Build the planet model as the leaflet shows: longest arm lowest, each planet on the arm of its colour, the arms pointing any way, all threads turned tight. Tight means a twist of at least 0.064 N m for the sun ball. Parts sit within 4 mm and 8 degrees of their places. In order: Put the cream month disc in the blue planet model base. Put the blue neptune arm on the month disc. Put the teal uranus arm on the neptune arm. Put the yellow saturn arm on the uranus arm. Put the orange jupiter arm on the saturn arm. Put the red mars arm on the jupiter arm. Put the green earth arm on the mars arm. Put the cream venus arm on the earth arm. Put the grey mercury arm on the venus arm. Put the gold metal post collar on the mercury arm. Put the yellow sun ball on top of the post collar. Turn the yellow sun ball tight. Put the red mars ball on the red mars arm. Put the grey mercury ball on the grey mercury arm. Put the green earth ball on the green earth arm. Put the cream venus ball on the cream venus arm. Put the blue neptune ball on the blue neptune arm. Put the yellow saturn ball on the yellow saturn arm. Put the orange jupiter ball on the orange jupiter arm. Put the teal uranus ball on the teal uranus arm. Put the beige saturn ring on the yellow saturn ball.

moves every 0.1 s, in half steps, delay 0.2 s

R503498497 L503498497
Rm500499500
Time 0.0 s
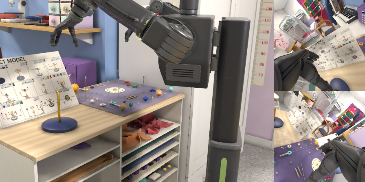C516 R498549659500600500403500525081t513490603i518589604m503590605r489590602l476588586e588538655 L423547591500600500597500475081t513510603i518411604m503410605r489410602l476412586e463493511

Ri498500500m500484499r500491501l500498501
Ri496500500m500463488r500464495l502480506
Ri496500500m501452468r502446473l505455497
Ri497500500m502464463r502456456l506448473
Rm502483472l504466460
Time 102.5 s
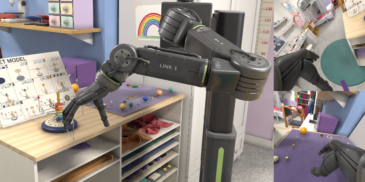C516 R474612673460589479455501589026t512512604i513566606m505536562r492534556l482533550e577568655 L467578444500600500600500503081t513510603i518411604m503410605r489410602l476412586e564543436

R565514631502540499500
R565514631502540499500e503498500
R565512631502540499500e497496505
R564510629502538499500e492494512
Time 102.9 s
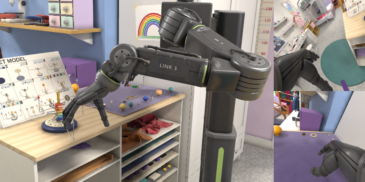C516 R484614694457589488475501597027t512512604i513566606m505536562r492534556l482533550e580567654 L467578444500600500600500503081t513510603i518411604m503410605r489410602l476412586e564543436

R562508623502536499500e486496514
R556506610502530499500e484494516
R546504592502524499500e484494516
R534502568502518499500
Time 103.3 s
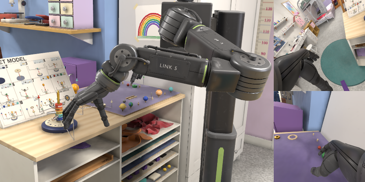C516 R494616715456590497495501600027t512512604i513566606m505536562r492534556l482533550e580566655 L467578444500600500600500503081t513510603i518411604m503410605r489410602l476412586e564543436

R522502544
R512500524
hold
hold
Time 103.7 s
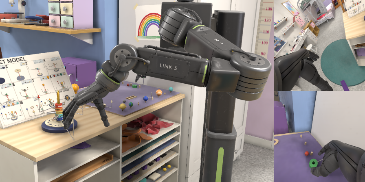C516 R500617728456590502506501600027t512512604i513566606m505536562r492534556l482533550e577565658 L467578444500600500600500503081t513510603i518411604m503410605r489410602l476412586e564543436

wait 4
R499500498
hold
hold
hold
R496512498
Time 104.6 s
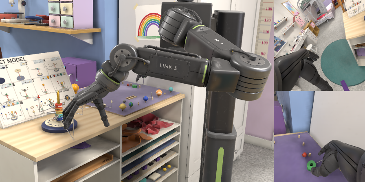C516 R501617729456590503507500600027t512512604i513566606m505536562r492534556l482533550e577565658 L467578444500600500600500503081t513510603i518411604m503410605r489410602l476412586e564543436

R490526498
R485538497
R482544497t500503500i500496500
R486540499t500505500i500494500
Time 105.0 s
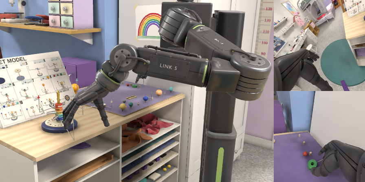C516 R500619729456590503507500600027t512512604i513566606m505536562r492534556l482533550e576566658 L468578444500600500600500503081t513510603i518411604m503410605r489410602l476412586e564543436

R490534498t500505500
Rt500505500i500494500
R499510498t500504500i500493500
Rt500504500i500493500
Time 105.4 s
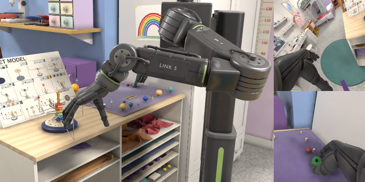C516 R498626728456590503507500600019t512517604i513560606m505536562r492534556l482533550e572570657 L467578444500600500600500503081t513510603i518411604m503410605r489410602l476412586e564543436

Rt500504500i500497499
Rt500504499i500493498
Rt501510497i502487496m500500498r500500498l500500498
R500500500t501516496i502482495m501500497
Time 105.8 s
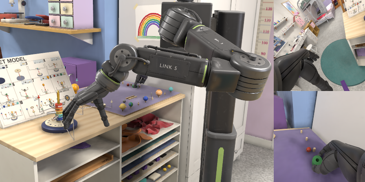C516 R498627728456590503507500600016t513519605i513558606m505536562r492534556l482533550e572570657 L467578444500600500600500503081t513510603i518411604m503410605r489410602l476412586e564543436

Rt501517496r500500497
Ri502483495m500500497l500500498
Rm500500497r500500498
R499494498r500500498l501500498
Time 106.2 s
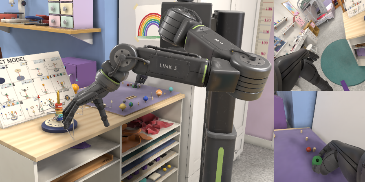C516 R498627728456590503507500600014t513519604i512556605m506536559r492534553l482533548e572570657 L467578444500600500600500503081t513510603i518411604m503410605r489410602l476412586e564543436

R497482497500498500500m500500497r500500498l501500498
R489472483500490500500
R472462458502480499500m500500497r500500498l500500498e522478508
R455462428502472499500e522480505
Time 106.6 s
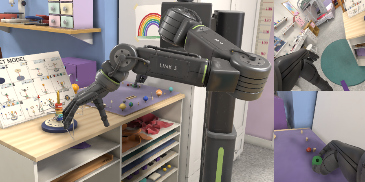C516 R497625728456590502506500600014t512519604i512556605m506536555r492533551l483533546e573569657 L467578444500600500600500503081t513510603i518411604m503410605r489410602l476412586e564543436

R440464404502466499500e520486502
R430470389502464499500m500501499r500501498l500501499e512494498
R425472383502462499500e503500500
R425474380500462500500e496500501
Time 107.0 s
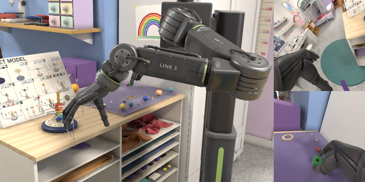C516 R490619717457590497491499600014t512519604i512556605m506536554r492533549l482533544e575567657 L468578444500600500600500503081t513510603i518411604m503410605r489410602l476412586e564543436

R425474380500464500500e490500506
R427470379498464501500m500501500r499501499l500501499
R427466379498464501500
R428458380497462503500
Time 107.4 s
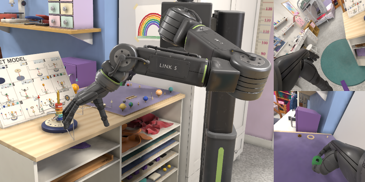C516 R478615698459591490472498596015t512519604i512556605m506537553r492534548l482534544e575567657 L467578444500600500600500503081t513510603i518411604m503410605r489410602l476412586e564543436

R431452383497460503500e465488527
R433446384496460501500e460480533
R436440384496458501500
R439436384496458501500
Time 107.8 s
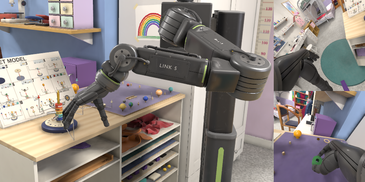C516 R466609678461590481453498588015t512519604i512556605m506538553r491535547l482535543e571567659 L467578444500600500600500503081t513510603i518411604m503410605r489410602l476412586e564543436

R442434384496456501500
R443436383497456500500
R445440382497454500500
R447444378499454498500
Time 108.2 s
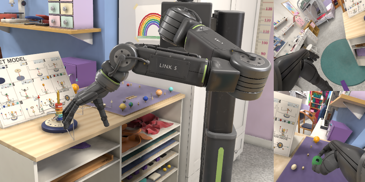C516 R456599659467590471434500575015t512519604i512556605m506538553r491535547l482535543e563564665 L467578444500600500600500503081t513510603i518411604m503410605r489410602l476412586e564542436

R448450376500454500500
R447454372501456502500
R446460370501456502500
R445464369501454502500
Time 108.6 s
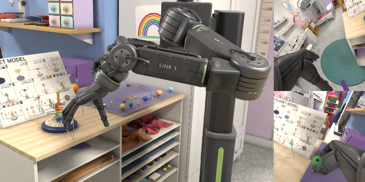C516 R448590639476590464417500556015t512519604i512556605m506538553r491535547l482535543e550564668 L467578444500600500600500504081t513510603i518411604m503410605r489410602l476412586e564542436

R445470369501454502500
R443474367503454503500e387514462
R443478367503454503500e387502462
R440484367501454502500e386500452
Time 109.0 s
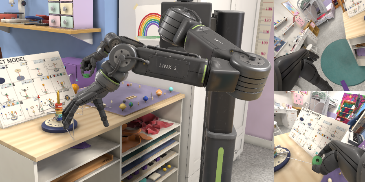C516 R439585618485591460406500535015t512519604i512556605m506538553r491535547l482535543e533568663 L467578444500600500600500504081t513510603i518411604m503410605r489410602l476412586e564542436

R437490370498454501500
R433496371498454501500
R430502373497454500500
R433508384497458500500
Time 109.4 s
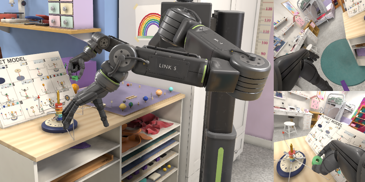C516 R429583597495591458400499510015t512519604i512556605m506538553r491535547l482535543e515569656 L467578444500600500600500503081t513510603i518411604m503410605r489410602l476412586e564543436

R439512397497466500500t500517495r500501500
R453512419497474500500
R465508443497482500500
R479506466
